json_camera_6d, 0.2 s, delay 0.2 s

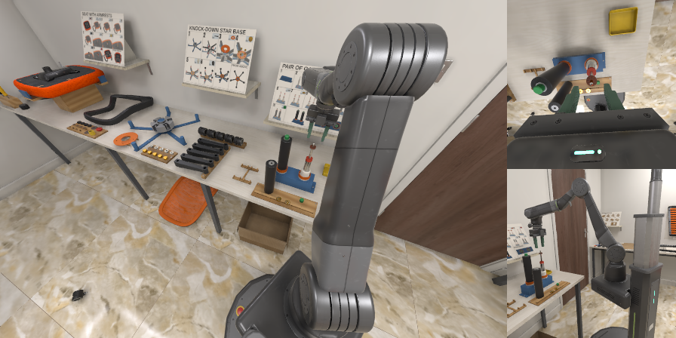R 260 -136 740, 0 70 71, 91 30 -29, 46. Base. Camera 744, 0 -70 -72
{"arm": {"position": [0.260, -0.136, 0.740], "rotation": [0.422, -0.647, 0.635, 0.907, 0.302, -0.294], "gripper": 0.046}, "base": [0.000, 0.000, 0.000]}

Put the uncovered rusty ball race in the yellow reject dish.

{"arm": {"position": [0.260, -0.131, 0.744], "rotation": [0.422, -0.649, 0.633, 0.907, 0.301, -0.296], "gripper": 0.046}, "base": [0.000, 0.000, 0.000]}
